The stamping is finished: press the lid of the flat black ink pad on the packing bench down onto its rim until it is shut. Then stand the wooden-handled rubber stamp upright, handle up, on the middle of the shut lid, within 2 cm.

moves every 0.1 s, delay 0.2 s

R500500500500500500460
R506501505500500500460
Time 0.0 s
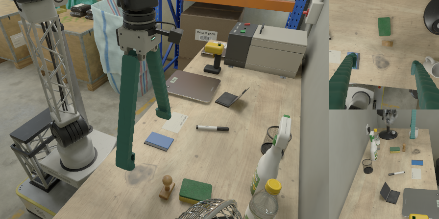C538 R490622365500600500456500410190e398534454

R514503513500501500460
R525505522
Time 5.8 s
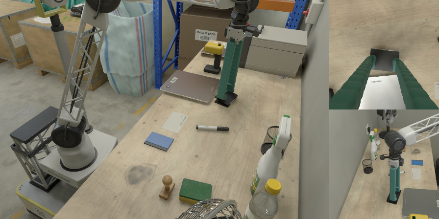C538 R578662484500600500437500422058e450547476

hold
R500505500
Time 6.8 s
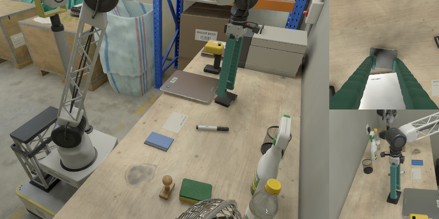C538 R576655483500600500437500422058e448546476

R476485456
R474495452
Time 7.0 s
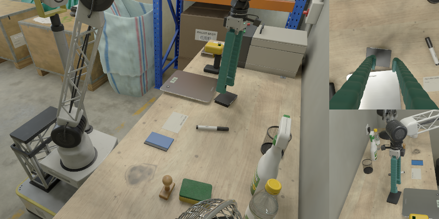C538 R573647477500600500437501422058e445545474

R472499451
R472499450
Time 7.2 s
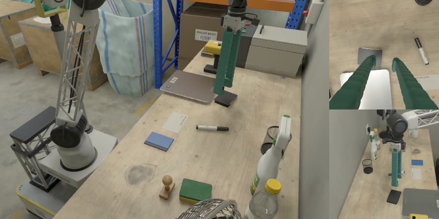C538 R568645467501600501437501422058e440543471

R472500450
R472500450
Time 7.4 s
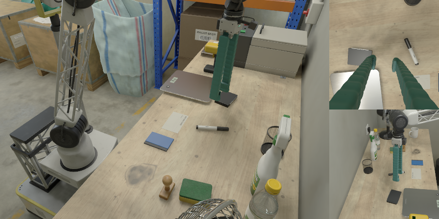C538 R563645459501600502437502422058e434541468

R472499451
R473500451
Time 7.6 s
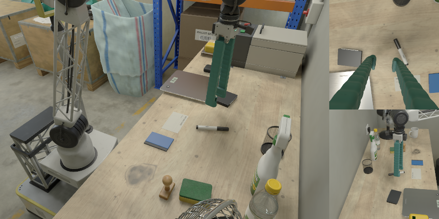C538 R556645446501600502437502422058e429539465

R473500451
R472500451
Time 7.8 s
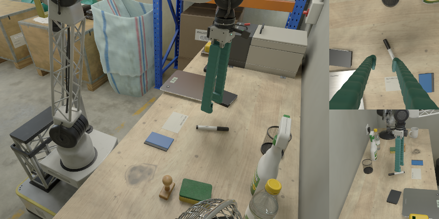C538 R551645438501600502437502422058e424538462

R472500451
R473501450
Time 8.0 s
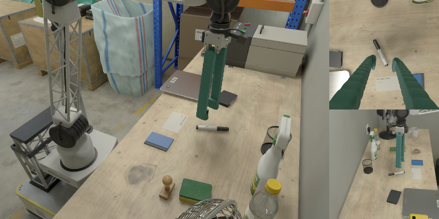C538 R544645425501600502437502422058e420537460

R473500450
R473499451
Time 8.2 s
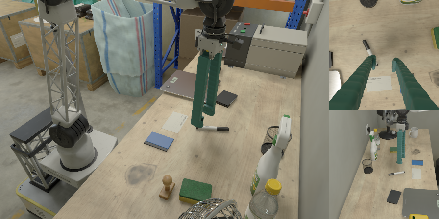C538 R538645415501600502437502422058e417537458

R473500451
R473500450
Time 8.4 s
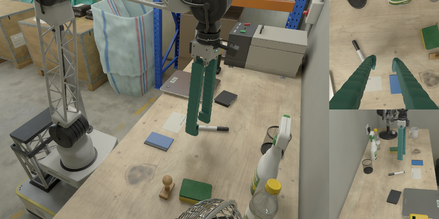C538 R532645404501600502437502422058e414536456

R472500450
R472500451
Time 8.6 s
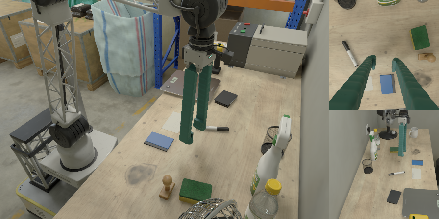C538 R526645394501600502437502422058e412536454

R473501451
R474501451
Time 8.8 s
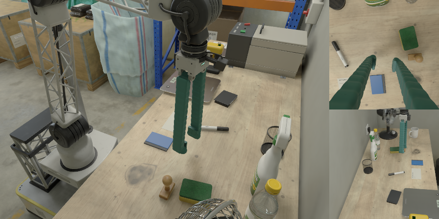C538 R520645384501600502437503422058e411536452

R475501452
R476500456
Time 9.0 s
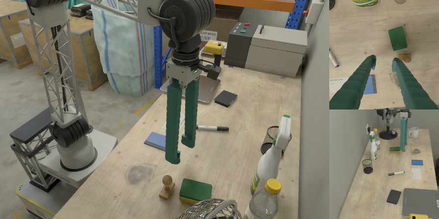C538 R514645373501600502437503422058e410536449

R481500466
R488500477
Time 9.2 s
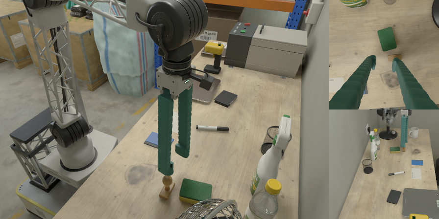C538 R509645363501600502437503422058e410537446

R495500489
R498500496
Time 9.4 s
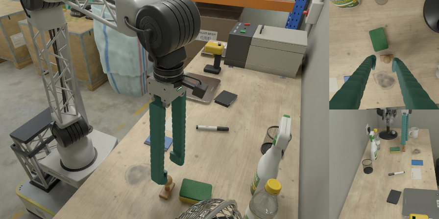C538 R505645358501600502437502422058e410537444

hold
hold
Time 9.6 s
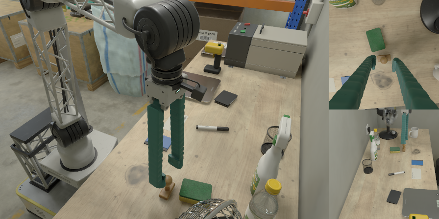C538 R504645355501600501437501422058e410537443

R501509500
R501518501
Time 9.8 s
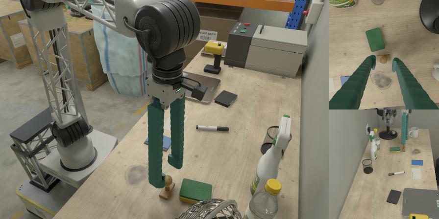C538 R504645355500600500437500422058e410537443

R501524501
R500523501500500500484
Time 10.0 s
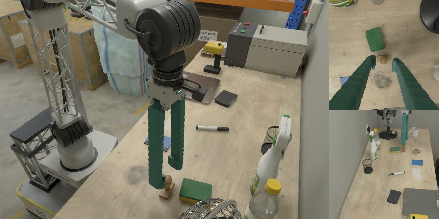C538 R504647355500600500437500422058e410537443

R500521500
R500517500
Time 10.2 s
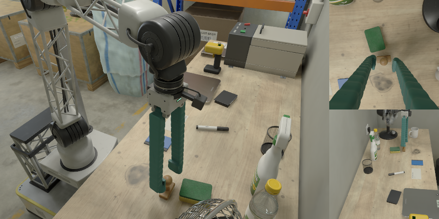C538 R504652355500600500437500422058e410537443

R500510500
hold
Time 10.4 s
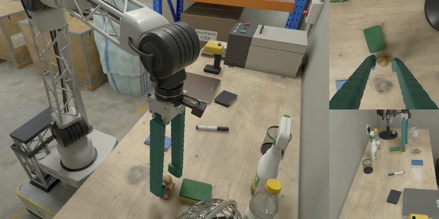C538 R504657355500600500437500422058e411537442

hold
R500499500500500500460
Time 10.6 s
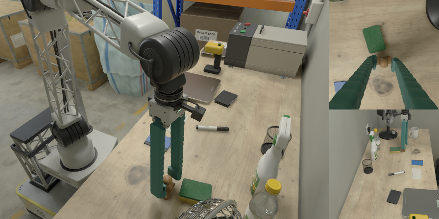C538 R504658355500600500437500422052e411538442

R500500500500500500460
R500500500500500500463
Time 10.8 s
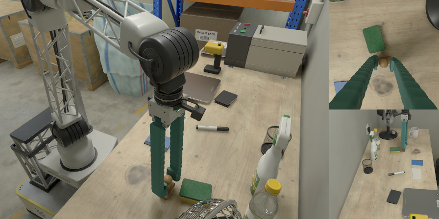C538 R504658355500600500437500422042e411537442

hold
hold
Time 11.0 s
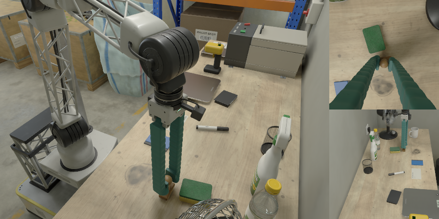C538 R504658355500600500437500422028e411537442

hold
hold
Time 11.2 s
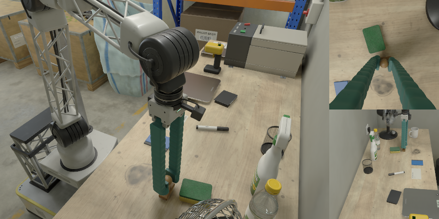C538 R504658355500600500437500422027e411537442

hold
R500489500
R501477501
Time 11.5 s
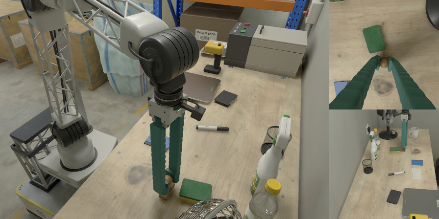C538 R504658355500600500437500422026e411537442

R504467507
R508466514
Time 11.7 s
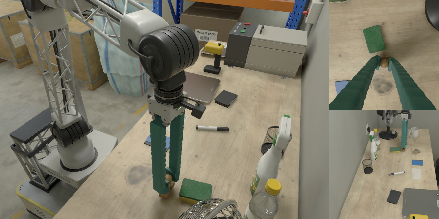C538 R504655355500600500437500422026e411537442

R515474526
R521487537
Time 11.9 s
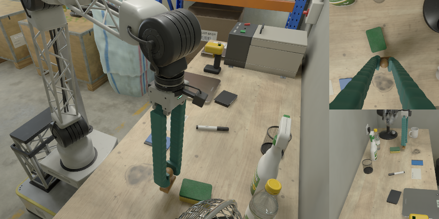C538 R505650356500600500437500422026e410537443

R526496545
R528498549
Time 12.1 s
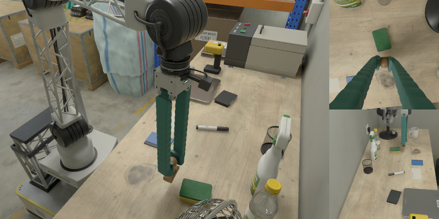C538 R509643363499600499437499422026e410537446

R528499550
R528500550
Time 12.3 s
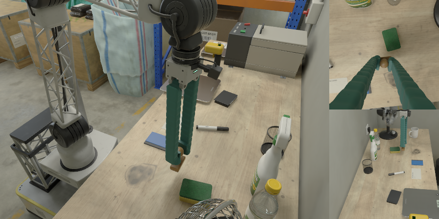C538 R515643373499600498437498422026e411537449

R528501549
R528500549
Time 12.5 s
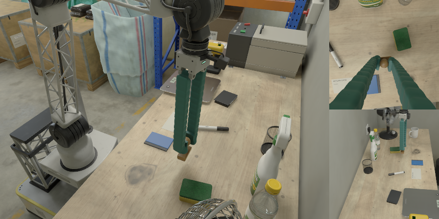C538 R519643381498600498437497422026e412536452

R528500549
R528500550
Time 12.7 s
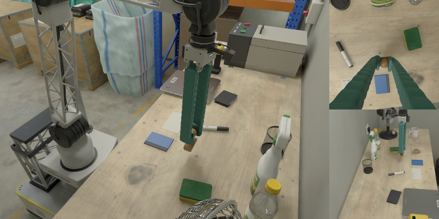C538 R525643392499600498437497422026e413536454

R528501550
R528500549
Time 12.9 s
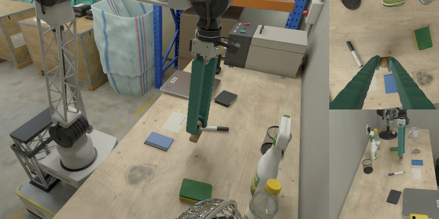C538 R533643405499600498437498422026e415536456

R529500549
R529500549
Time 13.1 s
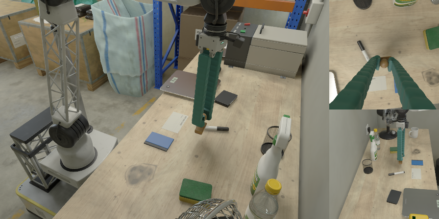C538 R537643413499600498437498422026e418537458

R529501549
R529500549
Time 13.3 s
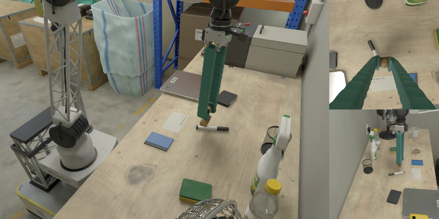C538 R543643423499600498437498422026e421537460

R529500549
R528501549
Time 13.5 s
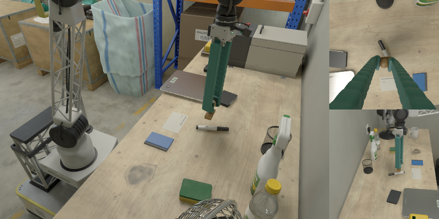C538 R551643436499600498437498422026e425538462

R528500549
R529500549
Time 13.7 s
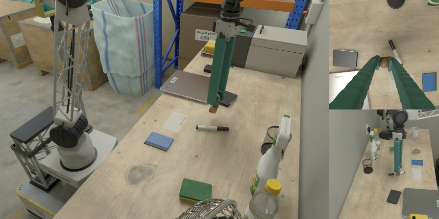C538 R557643447499600498437498422026e429540464

R529501548
R528502548
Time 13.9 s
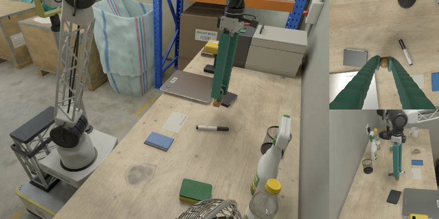C538 R563643457499600498437498422026e434541467

R527504545
R524508541
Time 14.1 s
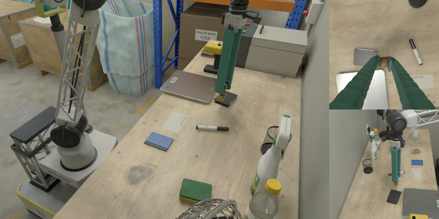C538 R569643467499600498437498422026e440543470

R517512529
R510513516
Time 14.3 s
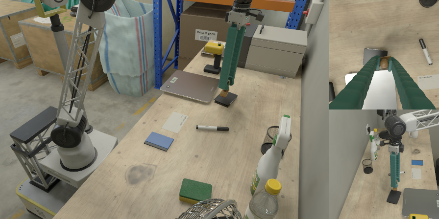C538 R575644477499600498437498422026e446545473

R504509506
hold
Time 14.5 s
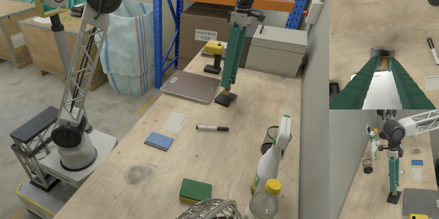C538 R578647483499600499437498422026e450547476

hold
hold
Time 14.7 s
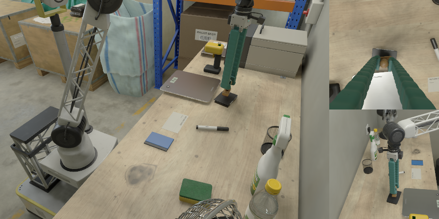C538 R579648484499600500437499422026e451547476

R500505499
R500511499
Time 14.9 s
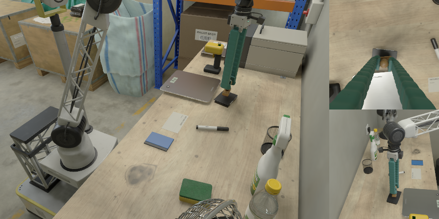C538 R579648484500600500437500422026e450547476

R500513499
R500510499
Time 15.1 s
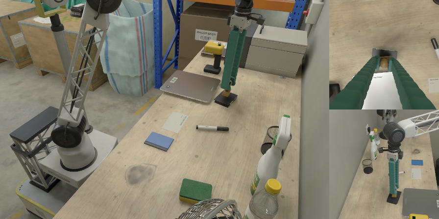C538 R579649483500600500437500422026e450547476

R500507499
R500506500
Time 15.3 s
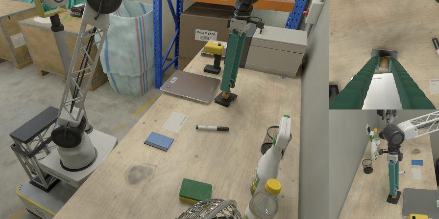C538 R579653483499600500437500422026e451547476

hold
hold
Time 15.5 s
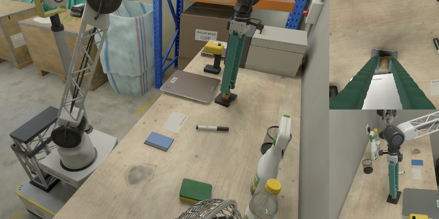C538 R579654483500600500437500422026e451547476

R500501500500500500520
hold
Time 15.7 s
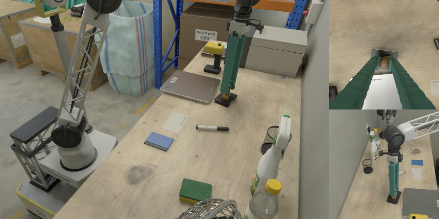C538 R579654483500600500437500422026e450547476

hold
hold
hold
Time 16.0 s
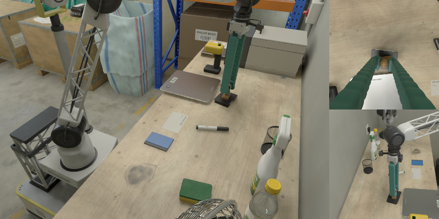C538 R579654483500600500437500422026e450547476

hold
hold
